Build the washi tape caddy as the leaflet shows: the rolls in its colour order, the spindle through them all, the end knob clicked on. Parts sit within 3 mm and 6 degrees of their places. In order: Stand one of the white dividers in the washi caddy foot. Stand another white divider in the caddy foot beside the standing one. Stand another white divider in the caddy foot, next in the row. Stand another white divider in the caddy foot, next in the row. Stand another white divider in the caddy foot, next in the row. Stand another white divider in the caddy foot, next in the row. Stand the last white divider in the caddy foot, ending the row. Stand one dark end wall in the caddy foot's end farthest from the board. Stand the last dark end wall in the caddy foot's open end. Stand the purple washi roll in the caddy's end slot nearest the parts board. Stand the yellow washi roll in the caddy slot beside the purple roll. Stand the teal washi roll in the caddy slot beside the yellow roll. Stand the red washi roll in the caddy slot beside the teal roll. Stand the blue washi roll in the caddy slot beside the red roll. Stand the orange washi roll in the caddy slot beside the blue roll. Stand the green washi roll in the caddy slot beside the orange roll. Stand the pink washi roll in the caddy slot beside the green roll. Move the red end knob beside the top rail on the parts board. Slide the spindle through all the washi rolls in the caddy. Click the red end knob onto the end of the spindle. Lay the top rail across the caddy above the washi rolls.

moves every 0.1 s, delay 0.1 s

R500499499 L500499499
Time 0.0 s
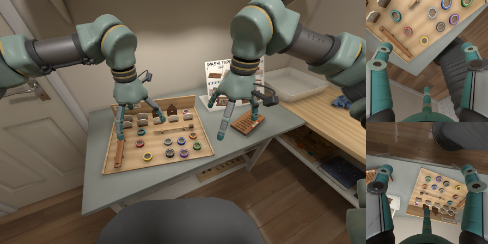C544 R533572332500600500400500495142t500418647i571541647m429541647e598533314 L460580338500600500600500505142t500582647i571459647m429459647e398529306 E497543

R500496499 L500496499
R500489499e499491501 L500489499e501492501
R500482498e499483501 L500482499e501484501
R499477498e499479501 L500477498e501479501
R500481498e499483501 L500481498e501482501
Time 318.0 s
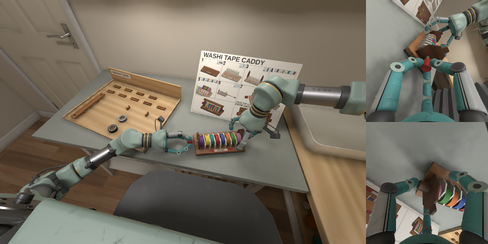C550 R561624336494600500400494493080t500471647i550529647m450529647e614544292 L503625331598515508515401501016t500516645i515492646m486492646e392617280 E512550

L506501499
L506500499
L506500499
L506499500
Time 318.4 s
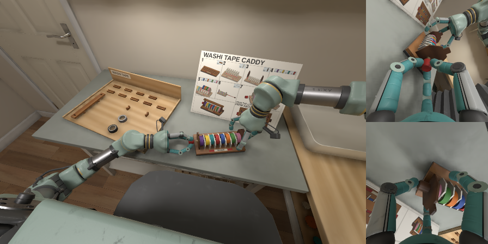C550 R561624336494600500400494493080t500471647i550529647m450529647e614544292 L505626331599514509514401501016t500516645i515492646m486492646e394619279 E512550

L506499500
L506499500
L506499500
hold
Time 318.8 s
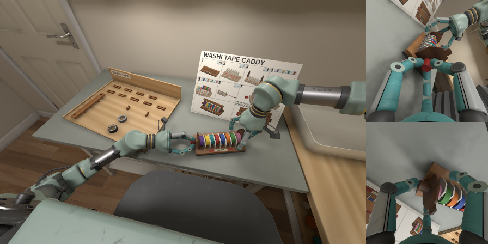C550 R561624336494600500400494493080t500471647i550529647m450529647e614544292 L507626331599514509514401501016t500516645i515492646m486492646e395619280 E512550

L502498499
hold
hold
hold
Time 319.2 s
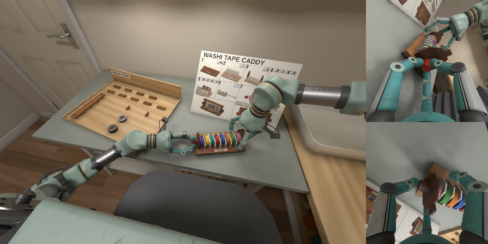C550 R561624336494600500400494493080t500471647i550529647m450529647e614544292 L508626331599514509514401501016t500516645i515492646m486492646e395620280 E512550

hold
R498499499 L502499499
R497499499 L504499499
R495499499 L506499500
R495499498 L506499500
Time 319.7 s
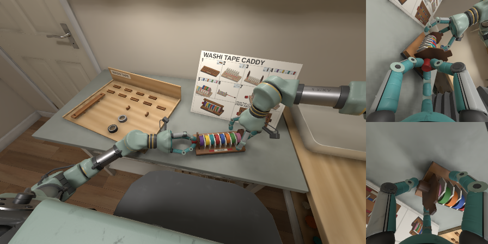C550 R560625336494600500400494493080t500471647i550529647m450529647e614544292 L508626331599514509514401501016t500516645i515492646m486492646e396620281 E512550

R495498498 L506499500
R495499498t500504499 L505499499
Rt500508498
Rt500513496 L504499499
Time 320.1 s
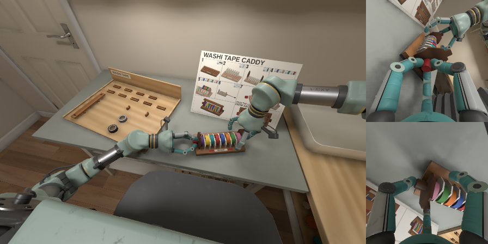C550 R560624336495600500400495493083t500466648i550529647m450529647e614544292 L509626332599514509514401501016t500516645i514492646m486492646e397620282 E512550

Rt500518494
Rt500518494
Rt500518493
Rt500518493 Li482509490m517508491
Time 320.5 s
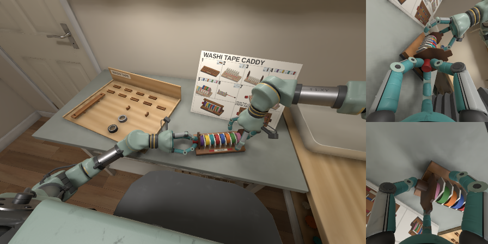C550 R560625336495600500400495493081t500469647i550529647m450529647e613544293 L509626332599514509514401501016t500516645i514492645m486492646e397620281 E512550

hold
hold
R499498499t500516495 L502499499
R503499499t500515496 L499499499
R508500500t500513497 L496499499
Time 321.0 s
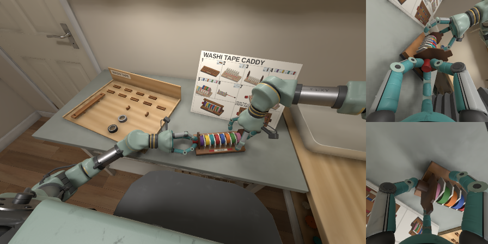C550 R560625336495600500400495493080t500471646i550529647m450529647e614544292 L509626332599514509514401501016t500515645i514492645m486492646e397620281 E512550

R511500500 L495499498
R509500500t500504500 L495499499
Rt500495502
Rt500489503 L496499499
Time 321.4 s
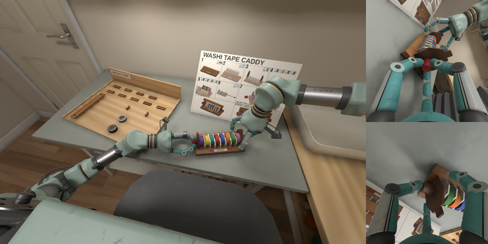C550 R563625336494600500400494493073t500482644i550529647m450529647e615544291 L508626331599514509514401501016t500516645i514492646m486492646e396620281 E512550

hold
Rt500496500
hold
hold
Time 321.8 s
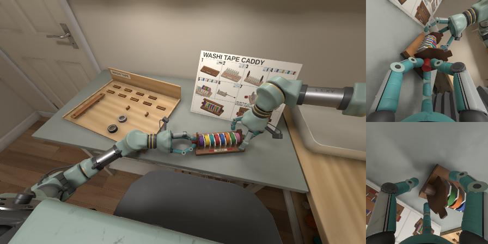C550 R563625336494600500400494493080t500472647i550529647m450529647e615544291 L508626331599514509514401501016t500516645i514492646m486492646e395620281 E512550

hold
R498499499
hold
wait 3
R507490500 L500499499
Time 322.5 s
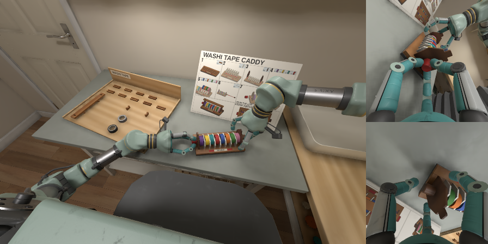C550 R563625336494600500400494493080t500472647i550529647m450529647e615545291 L508626331599514509514401501016t500516645i514492646m486492646e395620281 E512550

R514480501 L503499500
R521463501
R522449501 L503499499
R520444501
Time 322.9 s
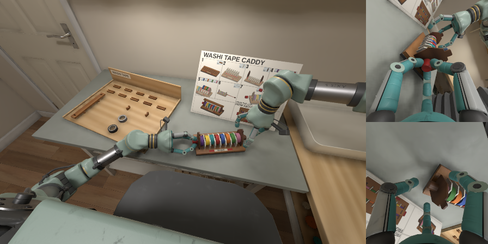C550 R568618337494600500400494493080t500472647i550529647m450529647e617542288 L509626331599514509514401501016t500516645i514492646m486492646e396620281 E512550

R517447501 L501499499
R511463500
hold
hold
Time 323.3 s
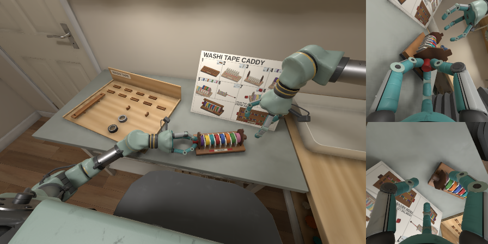C550 R573603338494600500400494493080t500472647i550529647m450529647e620533284 L509626331599514509514401501016t500516645i514492646m486492646e396620281 E512550

hold
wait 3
Lt500490495i486508492m514506493
Lt500497499i495503498m505502498
Lt500501500i501500500m499500500
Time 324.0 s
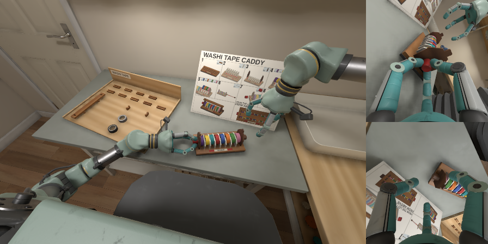C550 R573603338494600500400494493080t500472647i550529647m450529647e620532283 L509626331599514509514401501016t500516645i514492646m486492646e396620281 E512550

Lt500502500i502499500m498499500
Lt500503500i502498500m497498500
Lt500504500i503498500m497498500
Lt500506500i504497500m495497500
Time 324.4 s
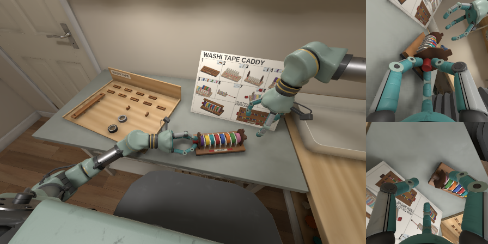C550 R573603338494600500400494493080t500472647i550529647m450529647e620532283 L509626331599514509514401501021t500519646i517491646m484491646e396620281 E512550

Li504498500m496497500
Li503498500
hold
hold
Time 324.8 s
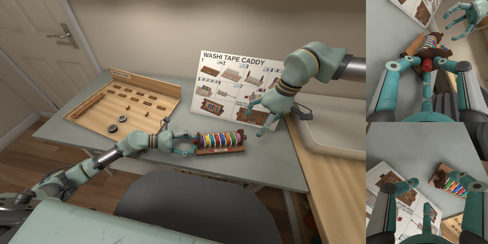C550 R573603337494600500400494493080t500472647i550529647m450529647e620532283 L509626331599514509514401501033t500524646i521488646m479488646e396620281 E512550

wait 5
L493497498
L485494498
L479483497
L477470497
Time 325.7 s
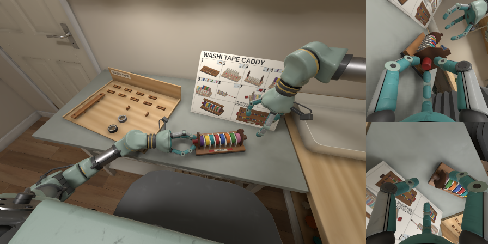C550 R573603337494600500400494493080t500472647i550529647m450529647e620532283 L506625331599514509514401501033t500524646i521488646m479488646e395619281 E512550

L478458497
L479454497
L483457497
L486465497
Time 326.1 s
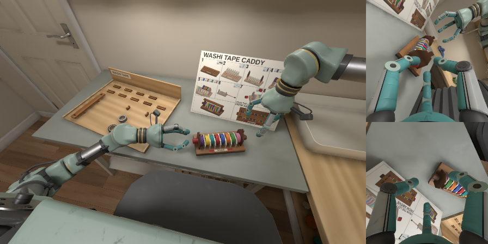C550 R573603337494600500400494493080t500472647i550529647m450529647e620532283 L500613331599514510514401501033t500524646i521488646m479488646e387613281 E512550

L492476498
hold
hold
hold
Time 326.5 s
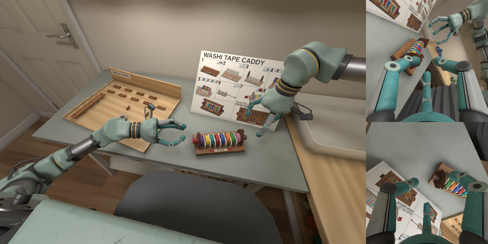C550 R573603338494600500400494493080t500472647i550529647m450529647e620532283 L497606330599514509514401501033t500524646i521488646m479488646e383607282 E512550

hold
Lt500501501i501500501
Lt500509503i507496503m493496503
Lt500525505i523487505m477487505
Lt500543503i535479503m462478503
Lt500546498i538478498m461478498
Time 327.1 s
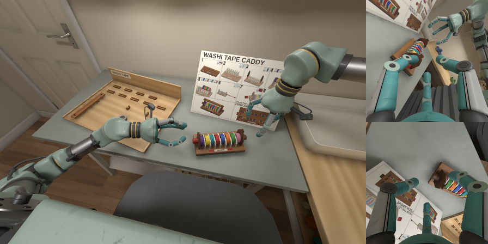C550 R573603337494600500400494493080t500472647i550529647m450529647e620532283 L497606330599514509514401501051t500534649i529483649m471484649e383607282 E512550

Lt500530496i530483495m470483495
Lt500516496
Lt500508498
Li503498499
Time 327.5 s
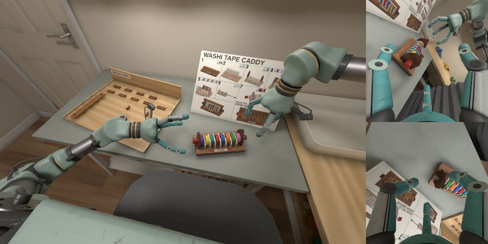C550 R573603337494600500400494493080t500472647i550529647m450529647e620532283 L497606330599514509514401501141t500579648i568461648m432461648e383607282 E512550

hold
Lt500499500 B501501500
Lt500498500 B508506500
B520514500
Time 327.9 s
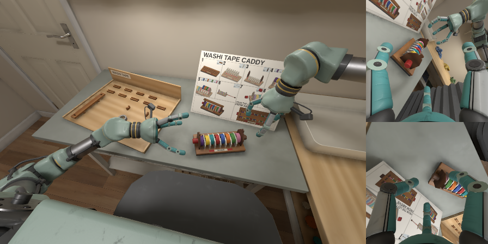C550 R573603338494600500400494493080t500472647i550529647m450529647e620532283 L497606330599514509514401501142t500584647i571459647m429459647e383607282 E512550

B530522500
B532524500
B526519500
B514510500
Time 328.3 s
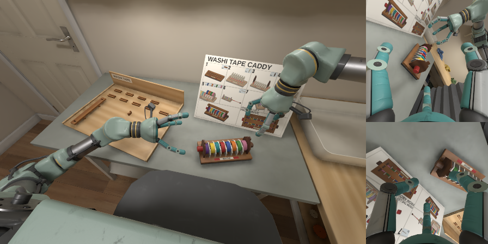C550 R573603338494600499400494493080t500472647i550529647m450529647e619532284 L497606331599514509514401501142t500582647i571459647m429459647e383607282 E512550

hold
hold
L502497495
hold
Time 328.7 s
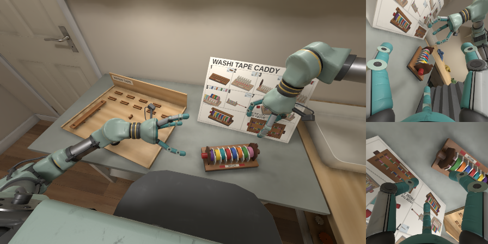C550 R573602336494600500400494493080t500472647i550529647m450529647e621532282 L497606329599514509514401500142t500582647i571459647m429459647e383607282 E512550

hold
hold
hold
hold
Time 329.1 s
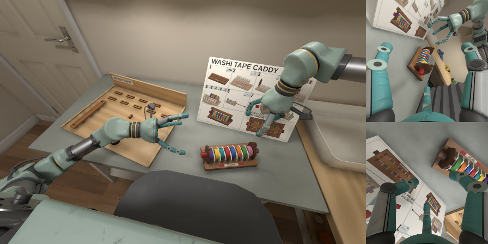C550 R573603338494600499400494493080t500472647i550529647m450529647e620532283 L497606330599514509514401501142t500582647i571459647m429459647e384607282 E512550

L501498497
hold
hold
hold
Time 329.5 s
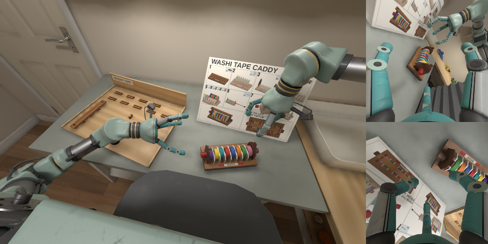C550 R573602338494600500400494493080t500472647i550529647m450529647e620532284 L497606330599514509514401501142t500582647i571459647m429459647e383607282 E512550

hold
L488499503501501504500t500492500i493504500m506503500
L475500508502502508500t500488500i489506500m510506500
L462501515502504513500t500489500i490506500m510505500
